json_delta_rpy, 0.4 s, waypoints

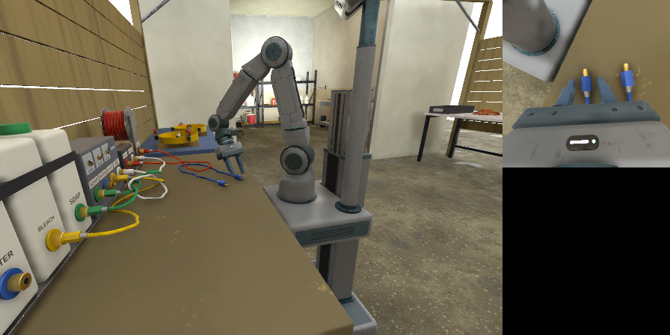R 286 -83 34, -25 44 -86, 86 50 1, 42. Base. Camera 410 800 350, -19 -93 -32, -98 21 -3

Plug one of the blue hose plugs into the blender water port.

{"arm": {"position": {"x": 0.3, "y": -0.1, "z": -18.5}, "rotation": {"roll": -0.2, "pitch": -0.1, "yaw": 0.2}}, "base": {"forward": 0.2, "left": 0.0, "turn_left": 0.0}}
